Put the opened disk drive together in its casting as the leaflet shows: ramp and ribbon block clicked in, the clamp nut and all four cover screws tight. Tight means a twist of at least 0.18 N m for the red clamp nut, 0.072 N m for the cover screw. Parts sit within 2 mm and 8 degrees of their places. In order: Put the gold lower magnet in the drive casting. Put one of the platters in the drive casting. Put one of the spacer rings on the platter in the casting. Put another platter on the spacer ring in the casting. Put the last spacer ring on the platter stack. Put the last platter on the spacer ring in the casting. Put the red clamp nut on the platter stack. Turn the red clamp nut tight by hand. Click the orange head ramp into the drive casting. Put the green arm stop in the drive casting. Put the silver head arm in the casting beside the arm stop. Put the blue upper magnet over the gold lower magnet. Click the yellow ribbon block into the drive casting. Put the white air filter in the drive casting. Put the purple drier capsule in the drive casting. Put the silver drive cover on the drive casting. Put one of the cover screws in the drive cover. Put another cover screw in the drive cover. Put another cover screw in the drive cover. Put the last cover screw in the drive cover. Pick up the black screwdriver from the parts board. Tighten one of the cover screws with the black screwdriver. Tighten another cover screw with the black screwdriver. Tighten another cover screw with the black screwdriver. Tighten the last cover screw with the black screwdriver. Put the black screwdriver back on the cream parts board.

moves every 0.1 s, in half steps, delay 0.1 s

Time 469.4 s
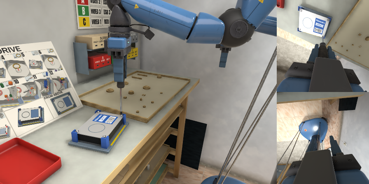C521 R611555488499600500539500592045e684504456 L490546395500600500529500596030e567505380

L502514499500618500500
L500514500500618500500
L500514500500616500500
L500514500500616500500
L500514500500618500500
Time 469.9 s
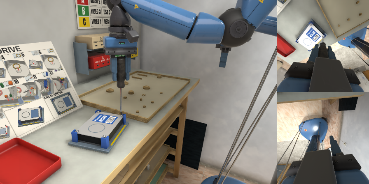C521 R611555488499600500538500592045e684504456 L490546395500600500598500519030e566505380

L500514500500618500500
L500514500500618500500
L500514500501618502500
L500514500501616502500
L499514498500616500500
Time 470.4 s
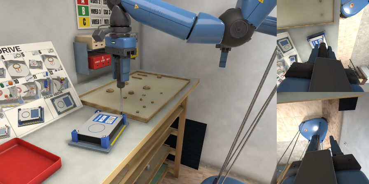C521 R611555488499600500538500592045e684504456 L490546395500600500562500421030e567505380

L499514498500610500500
L500514500500570500500
L500514500
hold
hold
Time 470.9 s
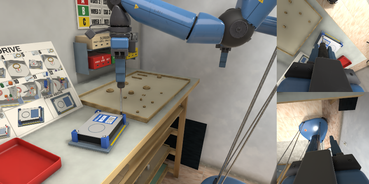C521 R611555488499600500538500592045e684504456 L490546395500600500504500400030e567505380

L500514500500502500500
L500510500
L500504500
L500500500500474500500
L500500500500428500500
L500502500500396500500
L500504500500386500500
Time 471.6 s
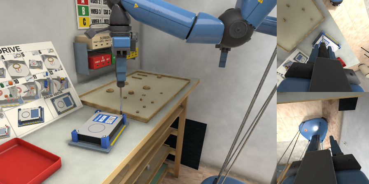C521 R611555488499600500538500592045e684504456 L490545395500600500528500404030e567505380

L500506500500384500500
L500508500500386500500
L500508500500386500500
L500508500500384500500
L500506500500384500500
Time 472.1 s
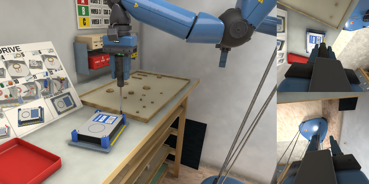C521 R611555488499600500538500592045e684504456 L490545395500600500598500480030e567505380

L500506500500384500500
L500506500500386500500
L500508500500386500500
L500508500500384500500
L500506500500384500500
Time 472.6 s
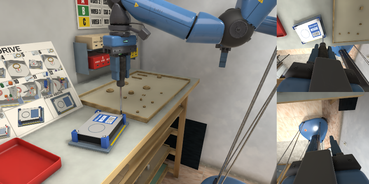C521 R611555488499600500538500592045e684504456 L490545395500600500563500578030e567505380

L500506500500384500500
L500506500500384500500
L502508499500386500500
L502508499500386500500
L502508499500384500500
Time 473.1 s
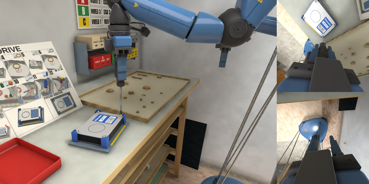C521 R611555488499600500538500592045e684504456 L490545395500600500459500591030e566505380

L500506500500384500500
L500506500500384500500
L500506500500386500500
L502510499500412500500
L502514499500458500500
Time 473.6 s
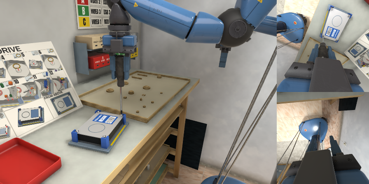C521 R611555488499600500538500592045e684504456 L490545395501600500400501505030e566505380

L500516500
L500516500
L502516499500526500500
L502516499500572500500
L500514500500606500500
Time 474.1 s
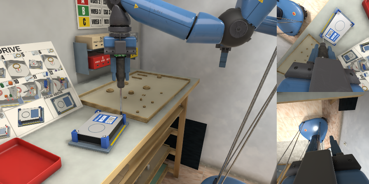C521 R611555488499600500538500592045e684504456 L490546395500600500400500494030e567505380

L500514500499616498500
L500514500499616498500
L500514500500616500500
L500514500500618500500
L500514500500618500500
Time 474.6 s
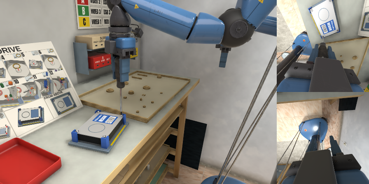C521 R611555488499600500538500592045e684504456 L490546395500600500444500583030e567505380

L500514500499618498500
L500514500499618498500
L500514500500616500500
L500514500500616500500
L500514500500618500500
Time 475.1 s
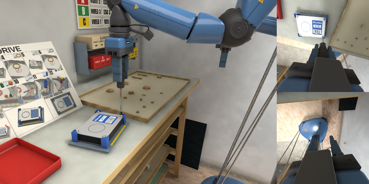C521 R611555488499600500538500592045e684504456 L490546395500600500548500587030e567505380

L499514498500618500500
L499514498500616500500
L500514500500616500500
L500514500498618501500
L500514500500618500500
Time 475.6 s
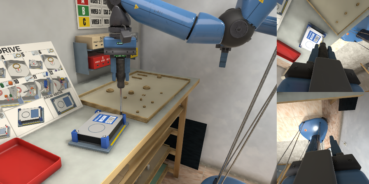C521 R611555488499600500538500592045e684504456 L490546395500600500600500497030e567505380

L499514498500616500500
L500514500500616500500
L500514500501616502500
L500514500501618502500
L500514500500592500500
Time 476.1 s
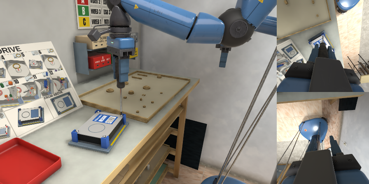C521 R611555488499600500538500592045e684504456 L490546395500600500543500410030e567505380

L500514500500544500500
L500514500500512500500
hold
hold
L500508500
L500502500500494500500
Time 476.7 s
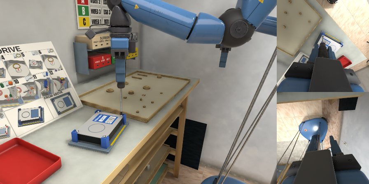C521 R611555488499600500538500592045e684504456 L490546395500600500503500400030e567505380

L500500500500452500500
L500500500500408500500
L500502500500390500500
L500504500500386500500
L500508500500384500500
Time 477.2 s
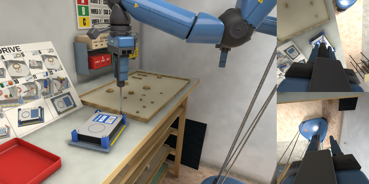C521 R611554488499600500539500592045e684504456 L490545395500600500557500418030e567505380

L500508500500384500500
L500508500500386500500
L500506500500386500500
L500506500500384500500
L500506500500384500500
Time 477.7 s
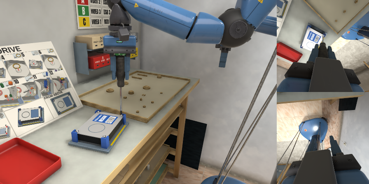C521 R611555488499600500538500592045e684504456 L490545395500600500599500513030e567505380

L500508500500384500500
L500508500500384500500
L500508500500386500500
L500506500500386500500
L500506500500384500500
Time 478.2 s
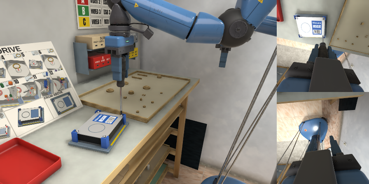C521 R611555488499600500538500592045e684504456 L490545395500600500534500594030e567505380

L500506500500384500500
L502508499500386500500
L502508499500386500500
L502508499500384500500
L499506498500384500500
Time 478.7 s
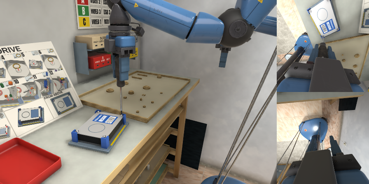C521 R611555488499600500538500592045e684504456 L490545395500600500432500574030e566505380

L500506500500384500500
L500508500500392500500
L500512500500434500500
L502514499500478500500
L502516499
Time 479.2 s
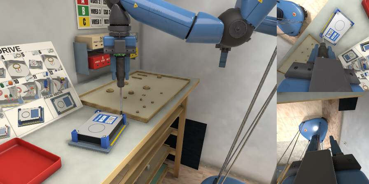C521 R611555488499600500538500592045e684504456 L490545395501600500401501488030e566505380

L500516500500508500500
L500516500500548500500
L500516500500592500500
L500514500500612500500
L500514500500616500500
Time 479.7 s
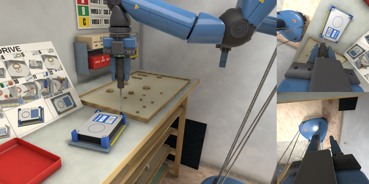C521 R611555488499600500538500592045e685504456 L490546395500600500402500522030e567505380

L500514500500618500500
L500514500500618500500
L500514500500618500500
L500514500500618500500
L500514500500618500500
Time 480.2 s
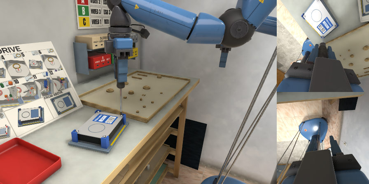C521 R611555488499600500538500592045e684504456 L490546395500600500474500597030e567506380

L500514500500616500500
L500514500500616500500
L500514500500616500500
L500514500498618501500
L500514500498618501500
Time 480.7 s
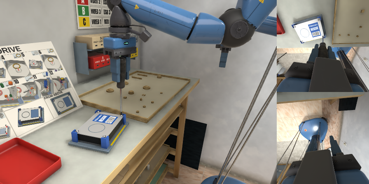C521 R611555488499600500538500592045e684504456 L490546395500600500574500567030e567506380

L500514500500616500500
L499514498500616500500
L499514498500618500500
L500514500500618500500
L500514500500618500500
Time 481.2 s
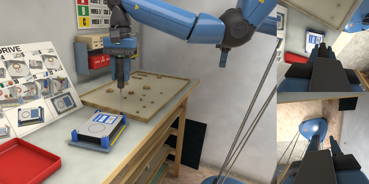C521 R611555488499600500538500592045e684504456 L490546395500600500594500465030e567506380

L500514500500618500500
L500514500500616500500
L500514500500608500500
L500514500500570500500
hold
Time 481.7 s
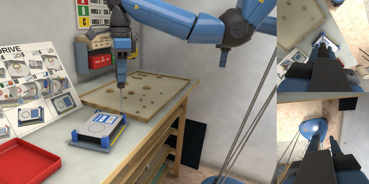C521 R611555488499600500538500592045e684504456 L490546395500600500514500401030e567505380

hold
hold
L500508500
L500502500500494500500
L500500500500454500500
L500500500500408500500
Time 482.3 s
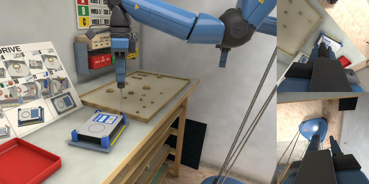C521 R611555488499600500539500592045e684504456 L490546395500600500506500400030e567506380

L500502500500388500500
L500504500501386502500
L500508500500386500500
L500508500500386500500
L500506500500384500500
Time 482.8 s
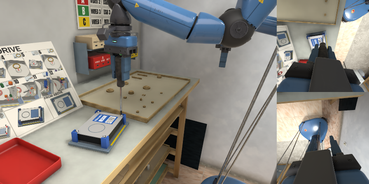C521 R611554488499600500538500592045e684504456 L490545395500600500586500450030e567505380

L500508500500384500500
L500508500500386500500
L500506500500384500500
L500506500500384500500
L500506500500384500500
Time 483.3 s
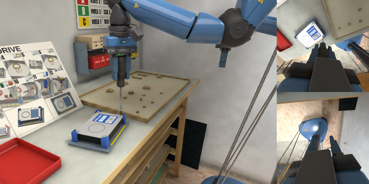C521 R611555488499600500538500592045e684504456 L490545395500600500584500554030e567505380

L500508500500384500500
L500508500500386500500
L499508498500386500500
L501506497500386500500
L502506499500384500500
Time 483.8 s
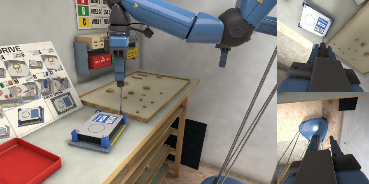C521 R611555488499600500538500592045e684504456 L490545395500600500491500600030e566505380

L502508499500384500500
L500508500500384500500
L500506500501386502500
L500506500501384502500
L503508501500392500500
